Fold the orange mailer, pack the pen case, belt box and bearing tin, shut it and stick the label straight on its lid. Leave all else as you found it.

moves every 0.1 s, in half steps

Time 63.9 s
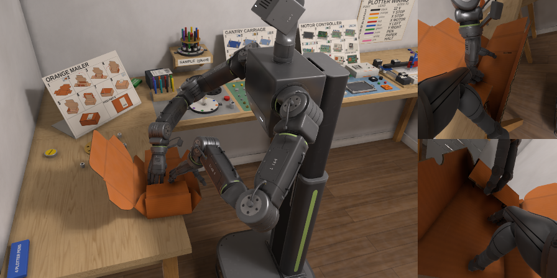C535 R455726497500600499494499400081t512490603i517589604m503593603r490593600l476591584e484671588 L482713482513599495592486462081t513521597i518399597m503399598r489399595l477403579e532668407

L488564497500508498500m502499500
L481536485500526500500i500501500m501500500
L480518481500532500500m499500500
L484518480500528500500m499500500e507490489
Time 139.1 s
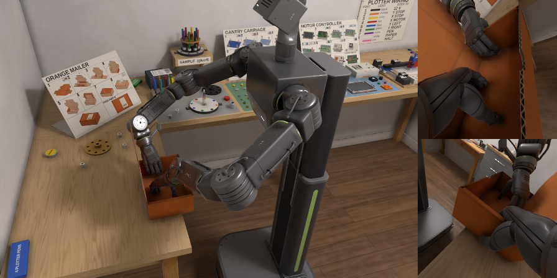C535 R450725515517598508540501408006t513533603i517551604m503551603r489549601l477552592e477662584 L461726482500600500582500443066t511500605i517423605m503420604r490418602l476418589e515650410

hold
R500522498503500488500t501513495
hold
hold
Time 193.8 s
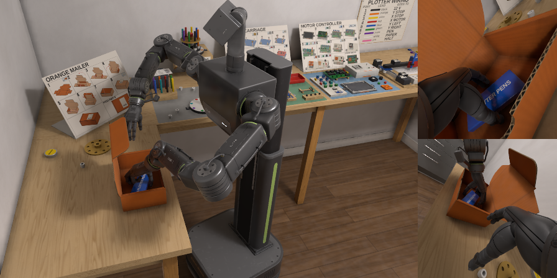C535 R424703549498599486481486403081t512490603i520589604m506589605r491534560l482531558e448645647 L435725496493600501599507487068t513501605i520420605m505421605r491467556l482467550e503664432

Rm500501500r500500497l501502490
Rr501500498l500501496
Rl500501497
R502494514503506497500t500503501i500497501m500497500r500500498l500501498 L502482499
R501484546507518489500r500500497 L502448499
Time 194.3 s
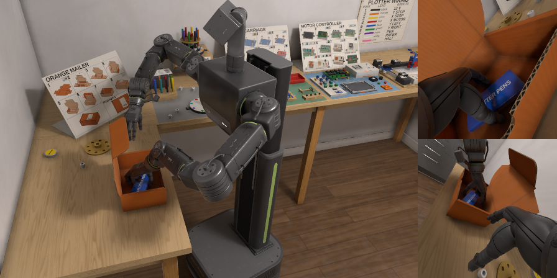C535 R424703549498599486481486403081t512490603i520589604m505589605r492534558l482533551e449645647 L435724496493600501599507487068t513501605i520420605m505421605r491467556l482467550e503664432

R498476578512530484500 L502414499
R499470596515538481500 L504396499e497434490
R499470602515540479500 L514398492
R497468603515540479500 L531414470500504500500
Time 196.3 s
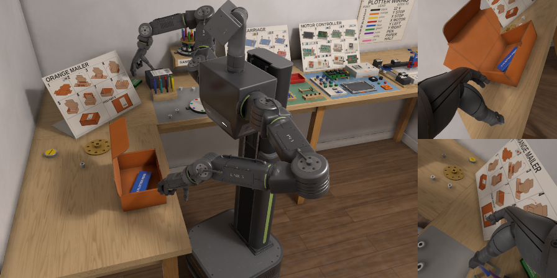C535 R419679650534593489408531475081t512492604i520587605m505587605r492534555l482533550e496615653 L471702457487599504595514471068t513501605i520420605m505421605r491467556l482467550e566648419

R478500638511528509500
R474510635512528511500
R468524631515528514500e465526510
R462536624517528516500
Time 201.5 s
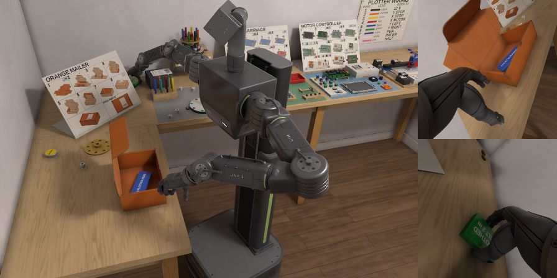C535 R390725716501597523404494529053t513506604i520572605m505572605r492534555l482533550e460654653 L471702457487599504595514471068t513501605i520420605m505421605r491467556l482467550e566648418

Rt500504500i500499500m500499500
Rt501510500i500496500m500498500r500500499l500500498
Rt501516498i499493500m500495499r500500497l501500498
R502494499m500494499
R502480499i499492500m500492499l501500498
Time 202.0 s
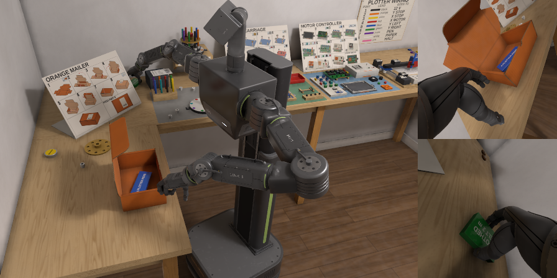C535 R390725716501597523404494529051t513509604i520572605m505572605r492533553l482533548e460654653 L471702457487599504595514471068t513501605i520420605m505421605r491467556l482467550e566648418

R506462498498498501500r500500498
R511438488496494499500r500500498l500500498
R516420476494490500500t500514499r500500498l500500498
R527414457487480500500
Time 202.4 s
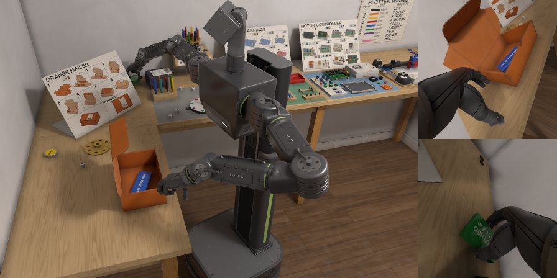C535 R391717714501598521404496526051t513508604i520572605m505572605r492533551l482533546e465648655 L471702457487599504595514471068t513501605i520420605m505421605r491467556l482467550e566648419

R536418437481470499500r500500498l500500498
R544428424475462499500
R549434419472460498500
R550438416472460496500i500493500r500501499l500501499
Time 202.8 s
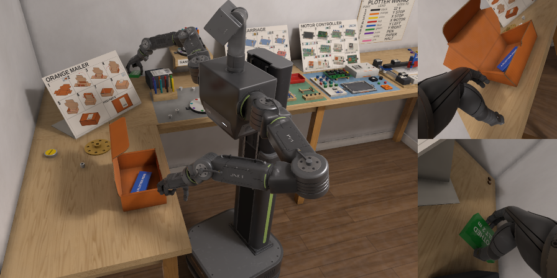C535 R397704703500600510400499508051t512508604i520572605m506572605r492533549l482533544e479640659 L471702457487599504595514471068t513501605i520420605m505421605r491467556l482467550e566648418

R550440414473460493500
R548440415472460492500
R547442413474460489500
R548444409474458489500r499501499l500501499
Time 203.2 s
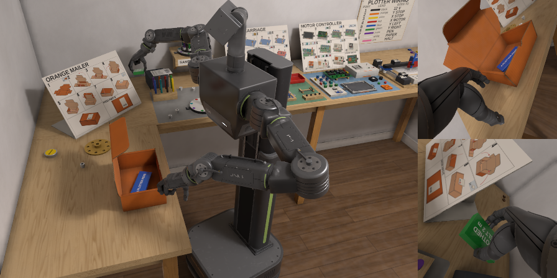C535 R405694688504600495401503485051t512508604i520572606m506572605r492534548l482534544e489637659 L471702457487599504595514471068t513501605i520420605m505421605r491467556l482467550e566648418

R546448403475458487500
R545450399477458486500e522480498
R544452395479458485500e520478496
R542458389479458485500r500501499e517476495
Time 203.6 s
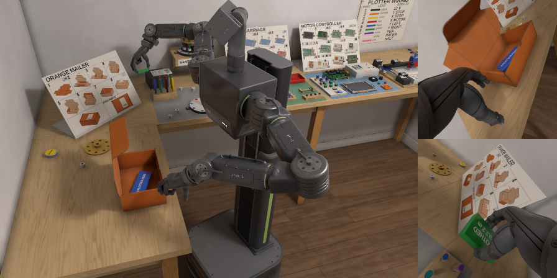C535 R413685671514598486408507461051t512508604i520572606m506572605r491535548l482535543e494633659 L471702457487599504595514471068t513501605i520420605m505421605r491467556l482467550e566648418

R539464384481458485500e513484496
R535472381483460486500e510488497
R532478378485462486500e508492498
R532484376488462487500e499492498
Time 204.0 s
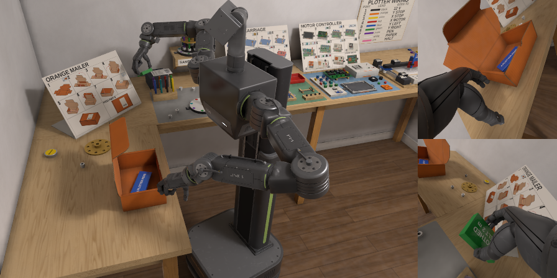C535 R419680651526595482421510440051t512508604i520572606m506572605r491536547l482535543e496630658 L471702457487599504595514471068t513501605i520420605m505421605r491467556l482467550e566648418

R529488374490464488500
R527494373491464490500
R522498372493466492500
R522502370494468493500
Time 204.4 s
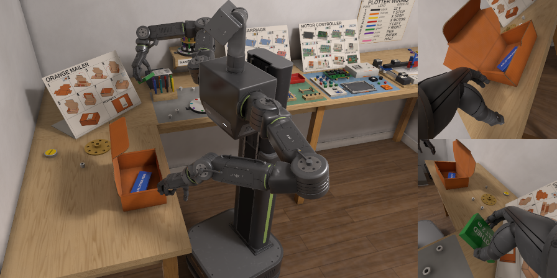C535 R424678630535592485436512424051t512508604i520572606m506572605r491536547l482535543e495629658 L471702457487599504595514471068t513501605i520420605m505421605r491467556l482467550e566648418

R520504371494468495500
R520508371495468497500
R518510371498470501500
R518514371499472502500
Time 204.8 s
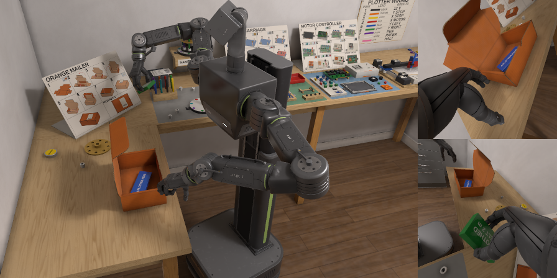C535 R427679608539592492452513413051t512508604i520572606m506572605r491536547l482535543e488630658 L471702457487599504595514471068t513501605i520420605m505421605r491467556l482467550e566648418

R516518370497472505500
R516520370498472507500t502515499m499493499
R514520371498472509500
R514520373497474511500
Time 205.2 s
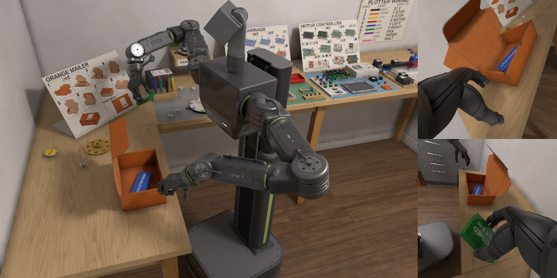C535 R429683587537593499467512407051t513508605i520572606m505572605r491536547l482535543e475632657 L471702457487599504595514471068t513501605i520420605m505421605r491467556l482467550e566648418

R514520373496474514500
R514522373496474516500
R514524373497474518500
R514524373496476520500
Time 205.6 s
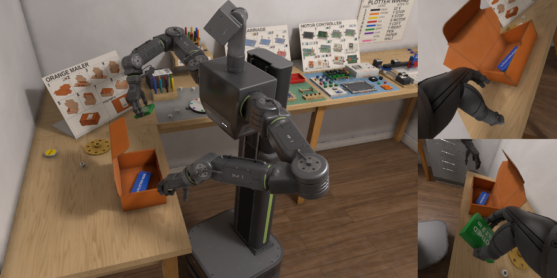C535 R430687566529596504481510402051t513508605i520572606m505572605r491536547l482535543e457640651 L471702457487599504595514471068t513501605i520420605m505421605r491467556l482467550e566648418

R514524373494476521500
R514524373492476523500
R514526373493474525500
R514526373493474525500e405572393
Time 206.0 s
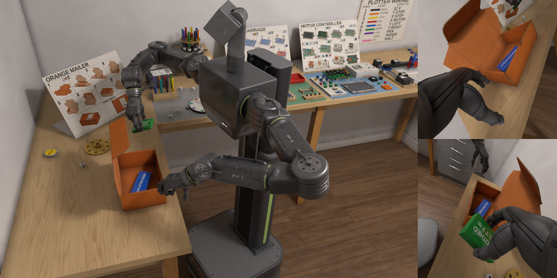C535 R432692544515599505494506400051t513508605i520572606m505572605r491536547l482535543e438652638 L471702457487599504595514471068t513501605i520420605m505421605r491467556l482467550e566648419

R515526375491474526500t500514499e418566387
R515526375490474528500e430556383
R515526375488474529500
R515526376488474529500
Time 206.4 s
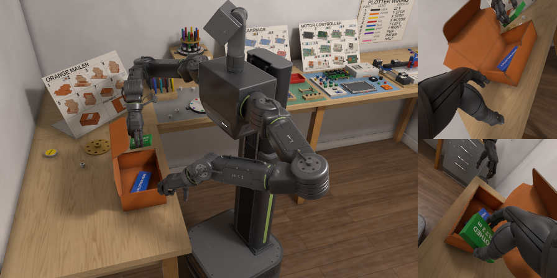C535 R433696523500600501509501400051t513508605i520572606m505572605r491536547l482535543e426663619 L471702457487599504595514471068t513501605i520420605m505421605r491467556l482467550e566648419

R513526377486474529500
R513526377486474529500
R513526383485476527500
R511518417489482520500
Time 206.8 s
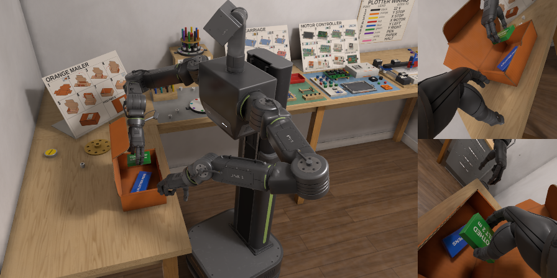C535 R434701502484598493524497403051t513508605i520572606m505572605r491536547l482535543e420671599 L471702457487599504595514471068t513501605i520420605m505421605r491467556l482467550e566648419

hold
hold
hold
R502500501498500501500
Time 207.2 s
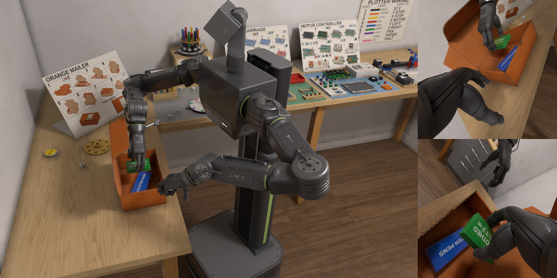C535 R435702496480597489528495404051t513508605i520572606m505572605r491536547l482535543e420672594 L471702457487599504595514471068t513501605i520420605m505421605r491467556l482467550e566648419

hold
hold
R501532502
R499566502500502500500
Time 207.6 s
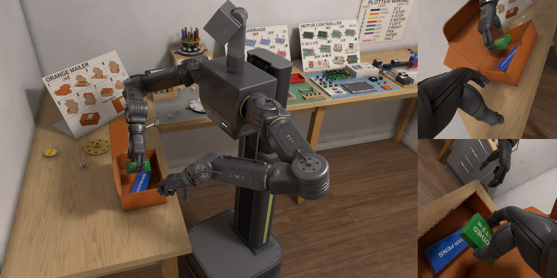C535 R435703496480597489528495404051t513508605i520572606m505572605r491536547l482535543e420673595 L471702457487599504595514471068t513501605i520420605m505421605r491467556l482467550e566648419

R497592503t499514498m500493499
R497592503500504500500
R499572502
R501546504
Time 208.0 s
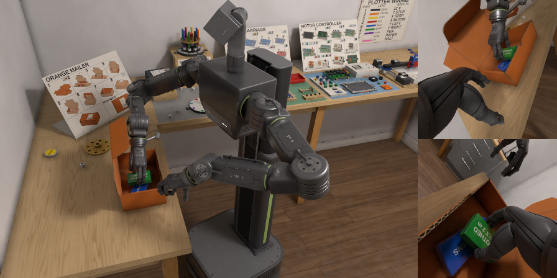C535 R434718496480597489526495404051t511508604i520572606m505572605r491536547l482535543e423680596 L471702457487599504595514471068t513501605i520420605m505421605r491467556l482467550e566648419

R501522504
hold
Rt502514499
hold
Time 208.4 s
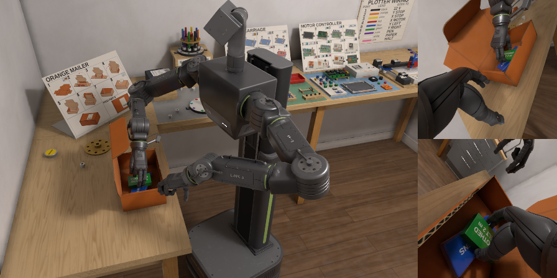C535 R434721496480597489526495404051t512508604i520571606m505572605r491536547l482535543e424681596 L471702457487599504595514471068t513501605i520420605m505421605r491467556l482467550e566648419

hold
Rt501507500i500496500m500497500
Rt499500500i500500501m500500501
Rt500499500i500501500m500501500
Rt500499500i500502500m500502500
Rt500498500i500502500
Rt500497500i500503500m500503500
Rt501491500i500508500m500508500r500500502l500499502
Rr500499503l501498503
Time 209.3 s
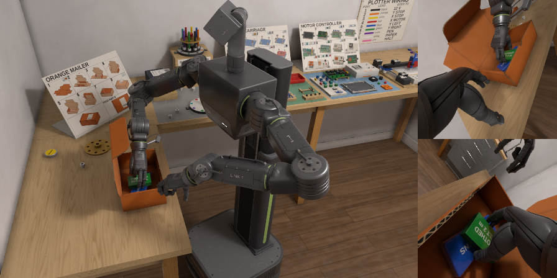C535 R434721496480597489526495404061t511503604i520577606m505577606r491536547l482535543e424681596 L471702457487599504595514471068t513501605i520420605m505421605r491467556l482467550e566648419

Rr500498506l501498505
Rr500500504l500500503
Rr500500502l500500502
Rr500500502l500499502
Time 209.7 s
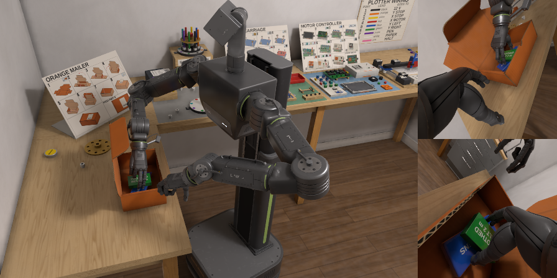C535 R434721496480597489526495404072t512497604i520582606m505582605r492534553l482533548e424681596 L471702457487599504595514471068t513501605i520420605m505421605r491467556l482467550e566648419

hold
Rl500500501
Rr500500502l500500501
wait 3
R499500502
hold
hold
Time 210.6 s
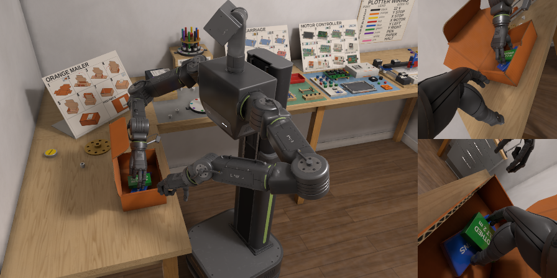C535 R434721496480597489526495404072t512497604i520582606m505582605r492534555l482532550e424681597 L471702457487599504595514471068t513501605i520420605m505421605r491467556l482467550e566648419

hold
R501462504t500497501i500503500m500503500
R503424503e482462495
R504394507
R505392517499500498500
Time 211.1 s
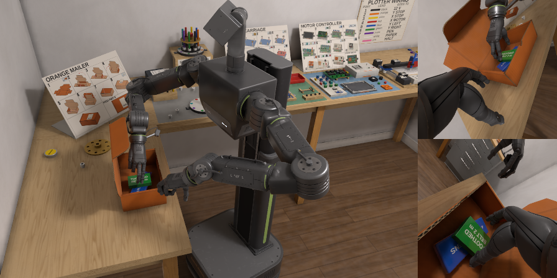C535 R434712497479597489526495404078t512494605i520585606m505584605r492534555l482532550e422676596 L471702457487599504595514471068t513501605i520420605m505421605r491467556l482467550e566648419

R510414553497496490500
R515438594495490483500
R520462623491486478500
R520476638491486476500
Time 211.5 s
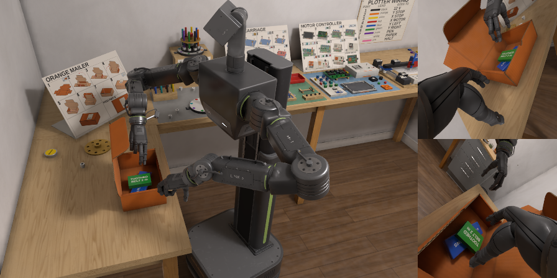C535 R436699509487598486530490405078t512494605i520585606m505585605r492534555l482532550e423668610 L471702457487599504595514471068t513501605i520420605m505421605r491467556l482467550e566648419

R510484639491492476500
R495488637489498476500
R469492628487506477500
R446496620487514477500
